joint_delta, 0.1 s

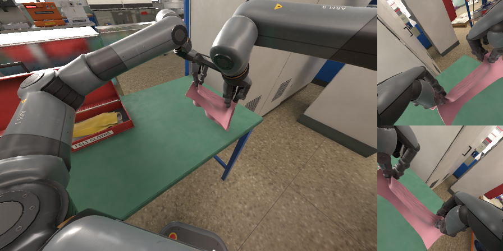R joints 109 51 -79 97 -100 98 -84, 527 -30 149, -2 0 -100, 87 -50 -2, 0, tips 17 41 122, 24 54 125, 6 51 123, -14 43 57. L joints 78 62 -52 99 93 -71 13, 625 101 163, -5 -4 -100, -72 69 1, 0, tips 14 -39 124, 24 -50 125, 6 -51 124, -14 -43 56. Torso joints 462. Base. Head 14 46. Camera 129 20 418, 68 17 -72, 25 -97 0

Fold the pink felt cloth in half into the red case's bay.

R494522509509504479453500t505534481i498481491m500485491r500500500 L505512497522487492551500t509457476i498522490m500518488r500500500 B500500500
